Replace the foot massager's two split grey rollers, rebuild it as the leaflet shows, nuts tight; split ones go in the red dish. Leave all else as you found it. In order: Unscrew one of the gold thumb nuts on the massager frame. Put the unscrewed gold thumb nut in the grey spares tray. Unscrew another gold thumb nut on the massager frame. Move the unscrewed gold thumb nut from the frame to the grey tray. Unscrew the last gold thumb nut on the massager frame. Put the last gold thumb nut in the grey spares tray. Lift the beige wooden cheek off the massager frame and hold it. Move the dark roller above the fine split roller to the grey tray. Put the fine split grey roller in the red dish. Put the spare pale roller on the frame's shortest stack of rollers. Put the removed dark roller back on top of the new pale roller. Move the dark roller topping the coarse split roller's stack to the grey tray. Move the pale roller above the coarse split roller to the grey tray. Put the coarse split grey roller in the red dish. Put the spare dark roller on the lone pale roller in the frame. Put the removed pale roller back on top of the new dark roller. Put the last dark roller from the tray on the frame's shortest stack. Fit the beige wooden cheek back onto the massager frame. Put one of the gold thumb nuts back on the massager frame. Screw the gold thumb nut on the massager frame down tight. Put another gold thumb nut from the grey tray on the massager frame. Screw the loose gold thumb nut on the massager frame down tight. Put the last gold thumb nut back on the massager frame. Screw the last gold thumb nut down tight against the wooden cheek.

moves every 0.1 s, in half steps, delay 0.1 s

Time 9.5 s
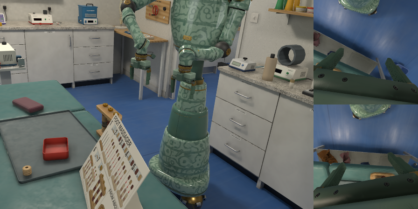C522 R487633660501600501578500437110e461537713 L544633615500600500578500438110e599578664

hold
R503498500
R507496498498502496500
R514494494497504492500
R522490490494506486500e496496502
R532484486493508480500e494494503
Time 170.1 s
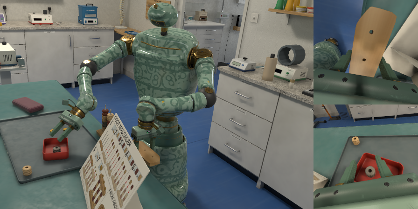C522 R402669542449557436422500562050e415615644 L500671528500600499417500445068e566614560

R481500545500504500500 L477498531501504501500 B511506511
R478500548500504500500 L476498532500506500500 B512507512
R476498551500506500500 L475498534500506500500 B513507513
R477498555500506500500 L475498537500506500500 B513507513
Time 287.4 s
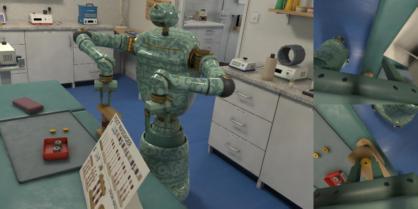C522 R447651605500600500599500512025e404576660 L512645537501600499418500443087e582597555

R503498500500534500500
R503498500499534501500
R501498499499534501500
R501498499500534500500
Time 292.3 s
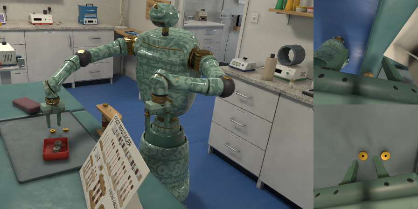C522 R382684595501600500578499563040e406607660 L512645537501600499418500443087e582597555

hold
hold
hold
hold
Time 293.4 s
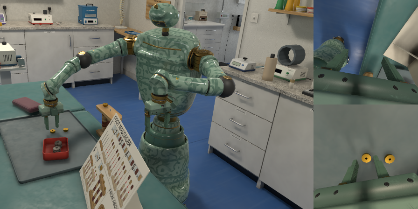C522 R381684595500600500577500563040e406607659 L512645537500600499418500443087e582597555

R502522504501490501500
R502526504500492500500
R501522501
R501512501
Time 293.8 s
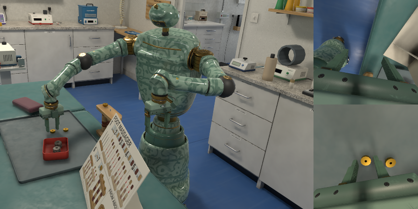C522 R381689595500600500574500567040e408610658 L512645537500600499418500443087e582597555

hold
hold
R500498500500500500481
hold
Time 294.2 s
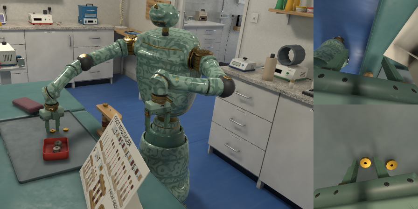C522 R381690595500600500574500567040e408611658 L512645537500600499418500443087e582597555

hold
hold
hold
R501500501499500501495
hold
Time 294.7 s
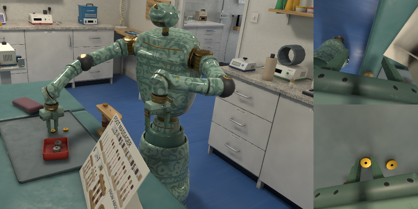C522 R381690595500600500574500567025e408610658 L512645537500600499418500443087e582597555

hold
hold
R503482500501496499500
R508462500501486499500
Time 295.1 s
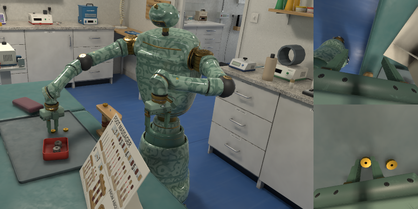C522 R381690595500600500574500568025e407610659 L512645537500600499418500443087e582597555

R524452497501466499500e481468515
R541454497501444499500e482468516
R556450494501422499500e484470518
R569444492501404499500
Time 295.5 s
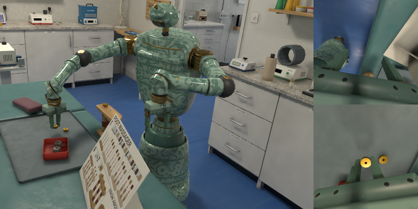C522 R388680594500600500549500587025e403603663 L512645537500600499418500443087e582597555

R576440493501396499500
R577438492501396499500
R580438492501394499500
R583436492501394499500
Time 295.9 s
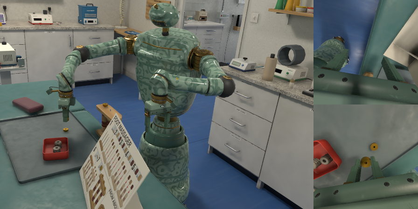C522 R404667593499600500474500597025e401599664 L512645537501600499418500443087e582597555

R585436493501394499500e502474489
R586436492501394499500
R589438494501392499500
R590440496501392499500
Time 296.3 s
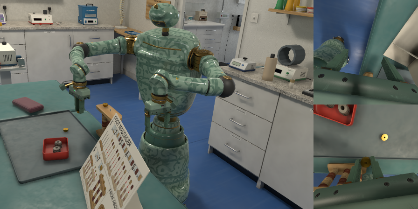C522 R422654592499600499413499549025e402594661 L512645537501600499418500443087e582597555

R592444497501394499500
R593450495501396499500
R593460495501398499500
R591470498503402500500
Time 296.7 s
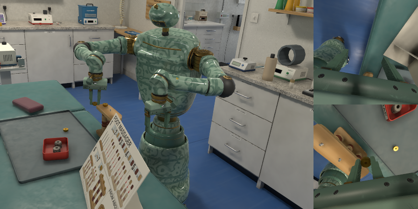C522 R442643592499600499404499472024e407592654 L512645537501600499418500443087e582597555

R574482502503420500500
R552492502501444499500
R528498501499472499500
hold
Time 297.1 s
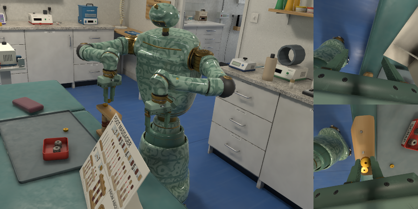C522 R456639592500600500431500427024e411594649 L512645537501600499418500443087e582597555

R500500503500500500500
R499498501
hold
R500502500500500500500
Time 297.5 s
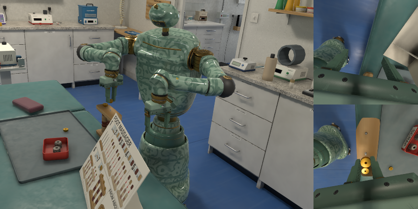C522 R456639592500600499432499426024e411594649 L512645537500600499418500443087e582597555

R500516500
R500532500
R500538503
R500532503500500500500
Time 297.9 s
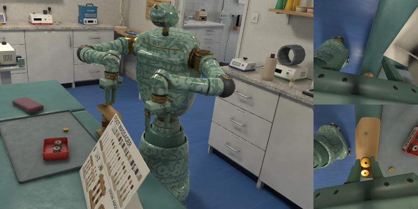C522 R456644592500600500432500426024e412598649 L512645537500600499418500443087e582597555

R501518501
hold
hold
hold
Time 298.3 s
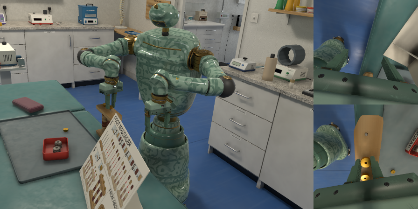C522 R456648592500600500432500426024e412600649 L512645537500600499418500443087e582597555

R499500501
R499504501
R500506500
R500510500
R500498500
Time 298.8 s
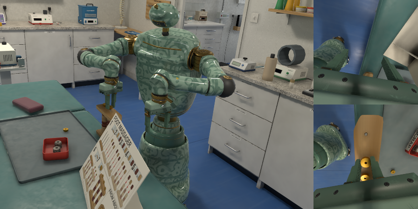C522 R456648592500600499432500426024e412600649 L512645537500600499418500443087e582597555

hold
hold
hold
hold
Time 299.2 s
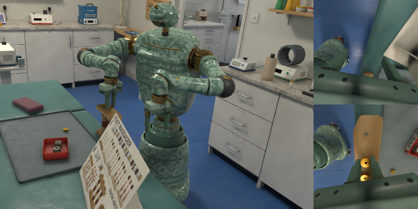C522 R456648592500600500432500426024e412600649 L512645537500600499418500443087e582597555

hold
R501500501
R500502503
R500504503
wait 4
R499504501
R500504503
R500504506
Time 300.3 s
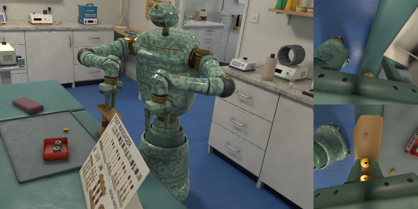C522 R456648592500600499432500426024e412600650 L512645537500600499418500443087e582597555

R502504504
R501504501
R501504499
hold
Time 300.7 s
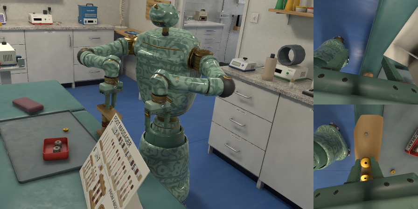C522 R456648592500600500432500426024e412600649 L512645537500600499418500443087e582597555

R503504497
R500504497
R497502497
R500500500500500500500
